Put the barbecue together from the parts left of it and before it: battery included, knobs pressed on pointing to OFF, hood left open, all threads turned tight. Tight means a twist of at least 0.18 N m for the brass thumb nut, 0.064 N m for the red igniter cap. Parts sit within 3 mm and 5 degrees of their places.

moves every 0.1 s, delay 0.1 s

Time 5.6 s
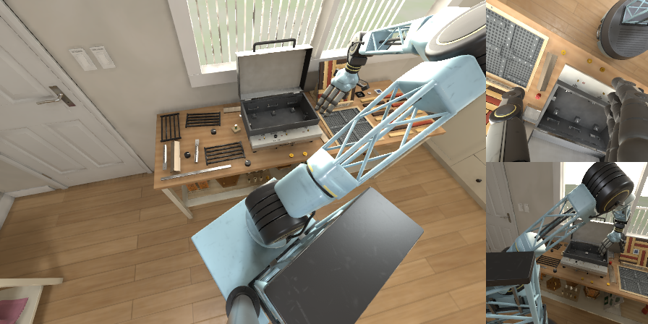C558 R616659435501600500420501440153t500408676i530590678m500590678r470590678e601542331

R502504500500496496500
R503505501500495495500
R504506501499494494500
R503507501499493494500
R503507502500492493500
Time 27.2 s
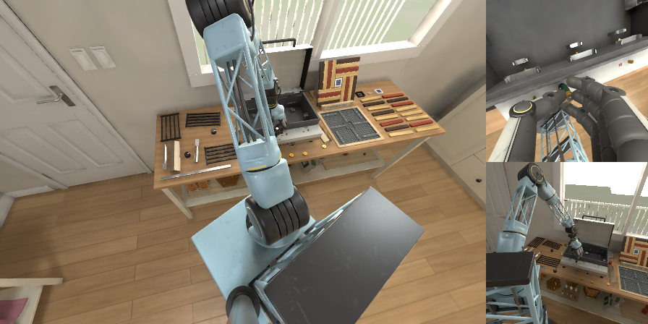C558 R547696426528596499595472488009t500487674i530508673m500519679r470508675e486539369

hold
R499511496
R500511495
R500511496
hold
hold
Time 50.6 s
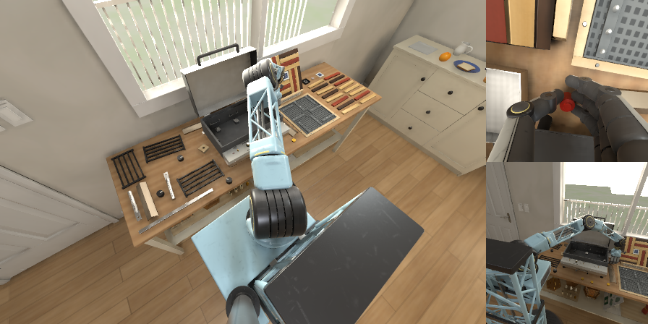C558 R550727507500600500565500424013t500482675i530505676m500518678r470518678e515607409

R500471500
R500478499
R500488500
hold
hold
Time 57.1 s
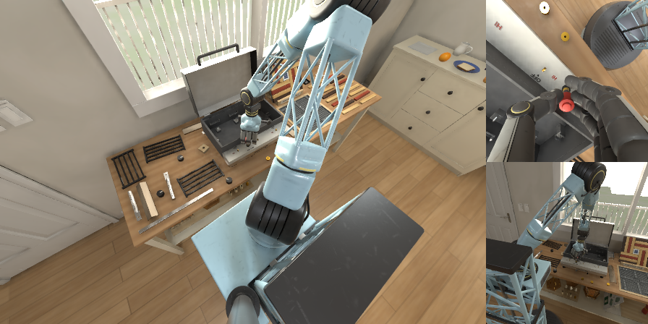C558 R510698408500600492478493403013t500482675i530504675m500517678r470517678e550533364

R504503498502500500500
R504505497
R503507498501500500500
R501509500
R500509500
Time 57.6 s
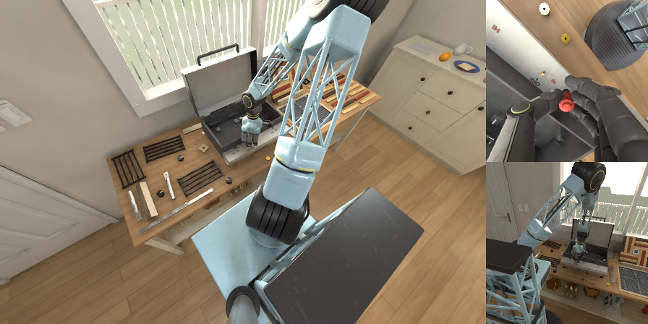C558 R511702407500600494478494403013t500482675i530504675m500517678r470517678e549534365

R500508500
R500507500
R500504500
hold
hold
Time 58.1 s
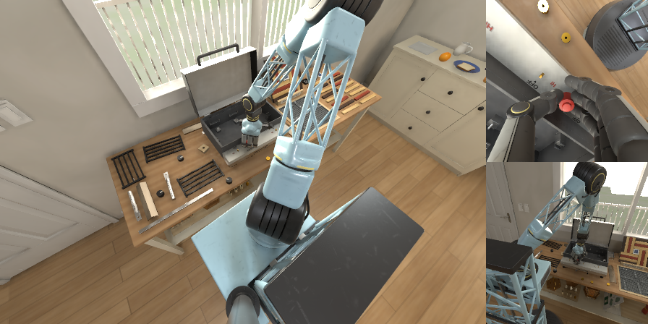C558 R511704407500600494478495403013t500482675i530504675m500517678r470517678e548535367

hold
R498500499501501500500
R498501499501504500500
R499501499500507500500
R499501499500512500500
R499501498500517500500
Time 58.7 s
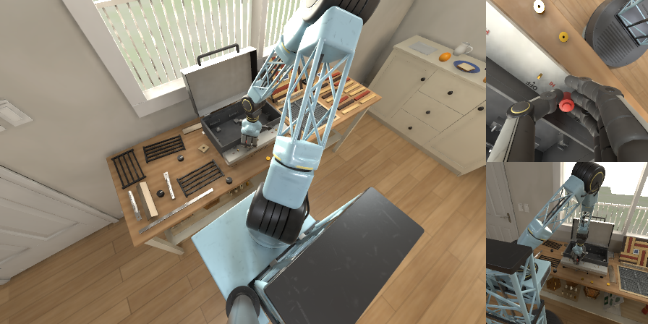C558 R511705407500600495467495406013t500482675i530504675m500517678r470517678e546535367

R499501497500521500500
R498501497500524500500
R498501497500526500500
R497500497500527500500
R497501497500527500500
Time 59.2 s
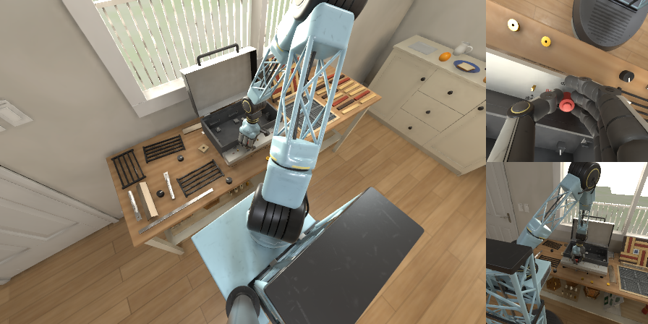C558 R510705405498600496430496429013t500481676i530504675m500517678r470517678e539532366

R497501498500526500500
R498501498500523500500
R498501499500519500500
R498501499500515500500
R499501500500510500500
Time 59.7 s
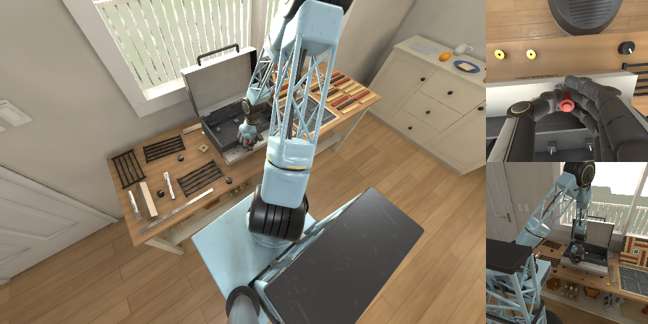C558 R509705404497600498408496461013t500482676i530504675m500517678r470517678e533531365

R499501500500505500500
R500501500
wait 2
R500500500t500504499m500496499r500497499
R500499500t500500499m500499500r500499500
R500499500t500499500i500501500m500501500r500501500
R500497500t500501500m500500499r500499500
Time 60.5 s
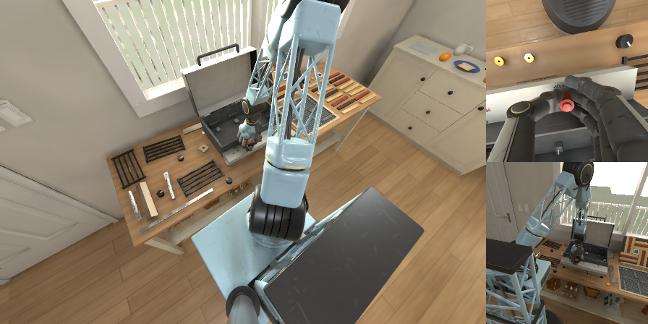C558 R509705404497600498406496465015t500480676i530504675m500518678r470517678e532530365

R500492500500499500500t500501500r500500499
R501488499501497500500t500500499i500501500m500500499
R501490497503493501500t500497499i500504500m500504500r500504499
R501495495505487502500t500492499i500513501m500509500r500508499
R502498493507482503500t500489500i500520502m500511500r500511500
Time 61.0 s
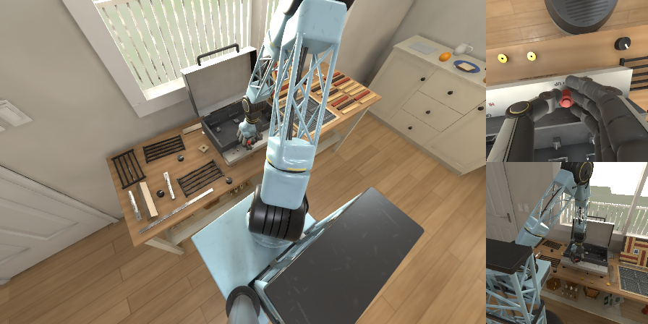C558 R509701404496600501409497458019t500478675i530507675m500521677r470520677e534527361

R503499492508478503500t500493501i500517502m500507501r500507501
R504499491509476504500i500511502m500502501r500503501
R503499491509475504500i500505501
R503499491509476504500m500499500
R503499492508478503500
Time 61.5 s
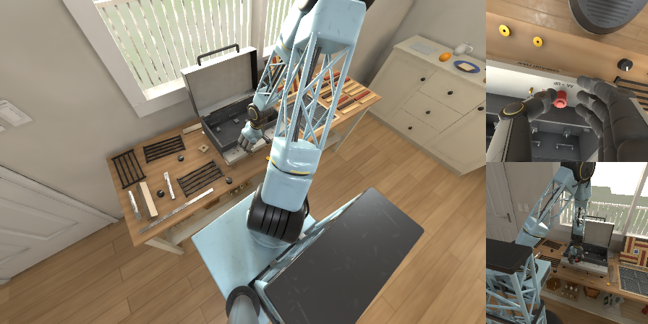C558 R510701399487598512434501425036t500470676i530527678m500528678r470529678e542525356

R503499493506483503500i500501500
R502500495505487502500
R501505497503492501500
R500509499
R500507500
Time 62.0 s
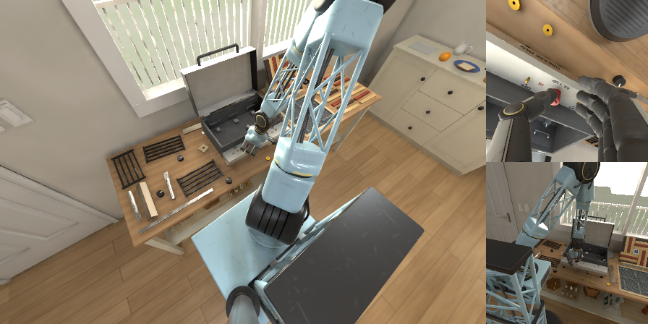C558 R511702397480597517455506411035t500470676i530528678m500528678r470529678e546526356

R501502500500500500500
hold
hold
hold
hold
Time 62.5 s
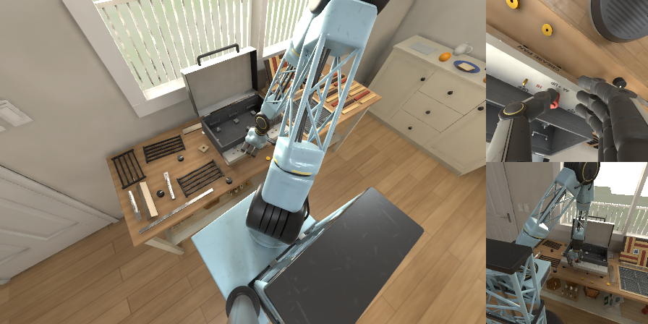C558 R511703397480597517455506411035t500470676i530528678m500528678r470528678e546526357

R499500500
hold
hold
hold
R496501500501500501500
R491502500
